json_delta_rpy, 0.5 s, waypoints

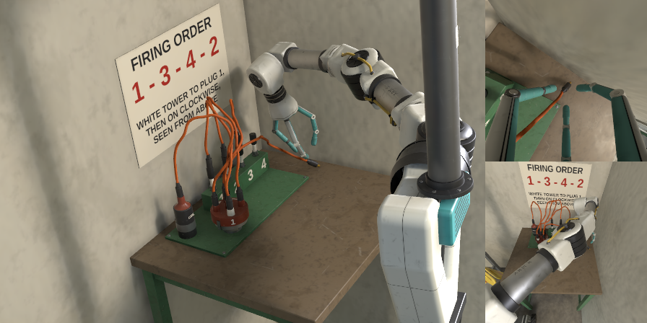R 549 -710 75, -20 -28 -94, -98 12 18, 48, tips 0 -30 199, 27 15 199, -26 15 199. Base. Camera -255 1058 1125, 44 -76 -48, -89 -43 -13

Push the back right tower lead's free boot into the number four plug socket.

{"arm": {"position": {"x": -4.2, "y": -6.6, "z": -41.2}, "rotation": {"roll": -0.4, "pitch": -0.1, "yaw": 0.0}, "grip": 0.21, "thumb": {"thumb_x": 0.0, "thumb_y": 5.9, "thumb_z": 0.0}, "index": {"index_x": -4.7, "index_y": -2.6, "index_z": 0.2}, "middle": {"middle_x": 5.1, "middle_y": -3.6, "middle_z": 0.2}}}
